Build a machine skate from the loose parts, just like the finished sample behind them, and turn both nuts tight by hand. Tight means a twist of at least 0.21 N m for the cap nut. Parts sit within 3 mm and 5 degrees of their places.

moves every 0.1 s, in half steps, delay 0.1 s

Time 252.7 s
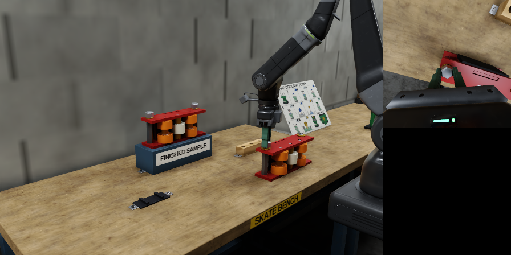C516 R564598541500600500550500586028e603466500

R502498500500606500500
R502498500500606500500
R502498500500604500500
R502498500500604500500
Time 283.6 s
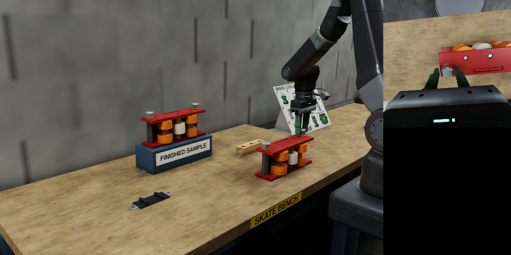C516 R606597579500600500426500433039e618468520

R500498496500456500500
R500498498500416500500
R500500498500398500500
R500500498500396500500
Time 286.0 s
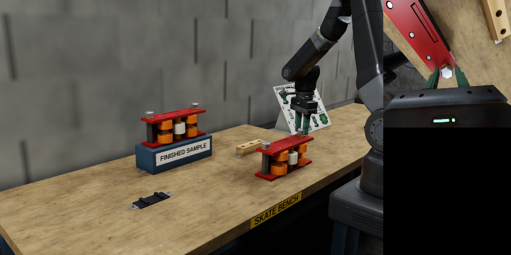C516 R606597579500600500472500596039e618468520

R502500500500396500500
R502500498500402500500
R500498498500440500500
R500498498502480500500
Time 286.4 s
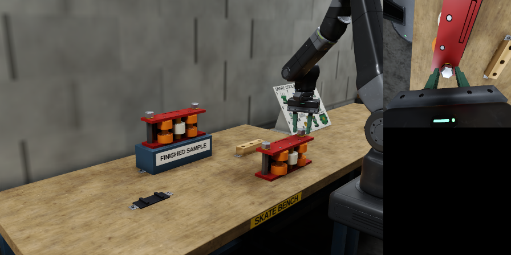C516 R606597579500600499408500539039e618468520

hold
R500500498500500500461
hold
hold
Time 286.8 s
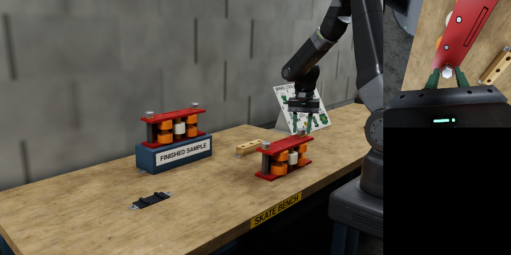C516 R606597579500600500405500531039e618468520

R502498498
hold
hold
R500498498500508500500
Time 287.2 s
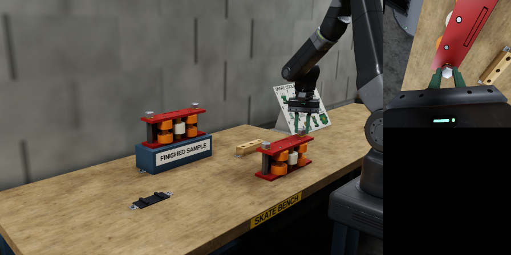C516 R606597579500600500405500531028e618468520

R500498498500544500500
R500498498500584500500
R500498498500602500500
R500498498500606500500
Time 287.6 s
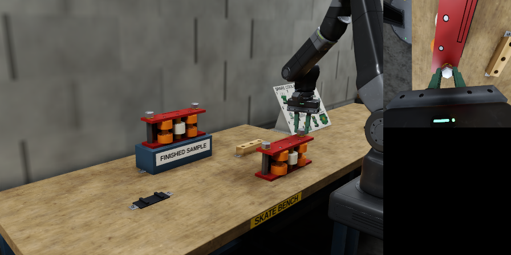C516 R606597579500600500420500560028e618468520

R500498498500606500500
R500498498500604500500
R500498498500604500500
R500498500500606500500
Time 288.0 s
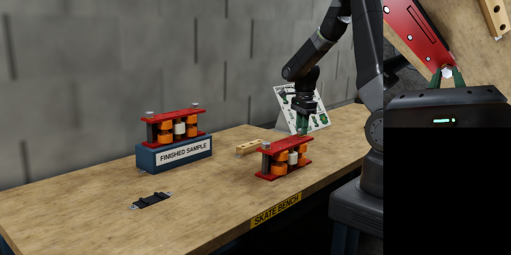C516 R606597579500600500488500599028e618468520

R500498500500606500500
R500498500500606500500
R500498500500606500500
R500498500500604500500
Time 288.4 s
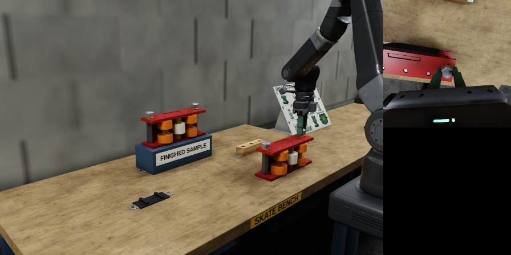C516 R606597579500600500564500577028e618468520

R500498500500604500500
R500498500500606500500
R500498500500606500500
R500498500500606500500
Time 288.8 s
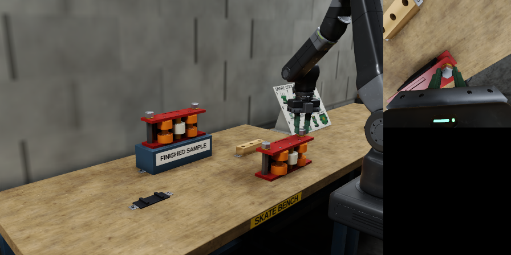C516 R606597579500600500600500507028e618468520

R500498500500606500500
R502498500500604500500
R502498500500604500500
R502498500500606500500
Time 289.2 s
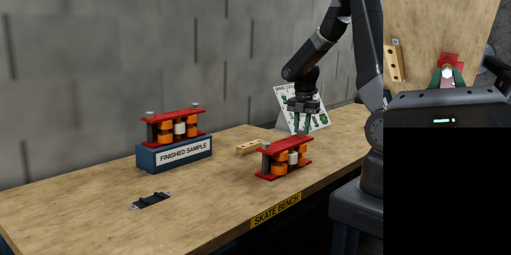C516 R606597579500600500574500433028e618468520

R502498500500606500500
R502498500500606500500
R502498500500606500500
R502498500500604500500
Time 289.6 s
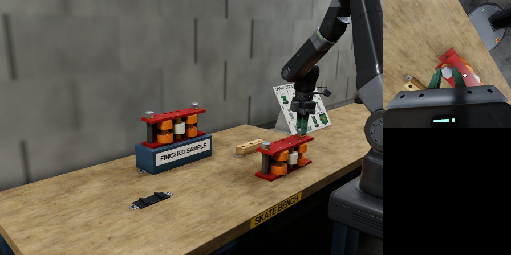C516 R606598579500600500503500400028e618468521

R502498500500604500500
R502498498500598500500
R502498498500562500500
hold
